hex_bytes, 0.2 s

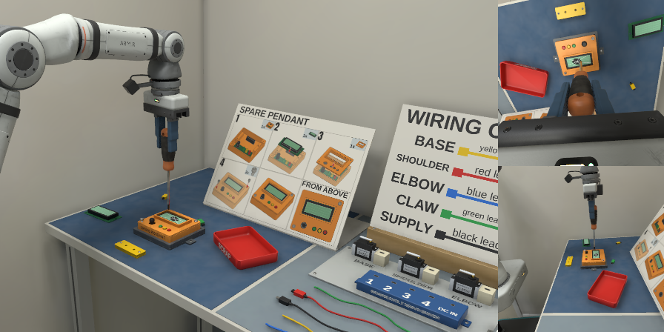R -183 341 1140, 0 100 0, -72 0 69, 31. Camera 566, 1 32 95, 100 -2 0

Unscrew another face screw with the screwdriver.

7A77CA8008007FFD38CD8
